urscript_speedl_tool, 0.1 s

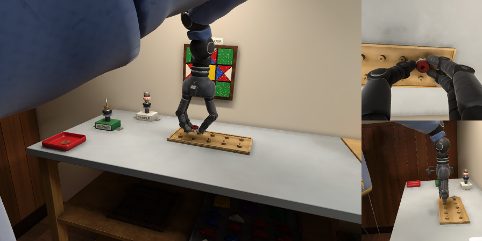R 59 276 786, -3 100 1, -94 -3 35, 22, tips 0 -23 177, 15 21 178, -15 21 179. Camera 331, 1 31 95, 100 -3 0

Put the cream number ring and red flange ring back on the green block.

speedl(in_tool([0.001, 0.084, -0.146, 0.00, 0.00, 0.00]), a=5)
rq_move(243)
set_thumb([0.000, 0.000, 0.000])
set_index([0.000, 0.000, 0.000])
set_middle([0.000, 0.000, 0.000])
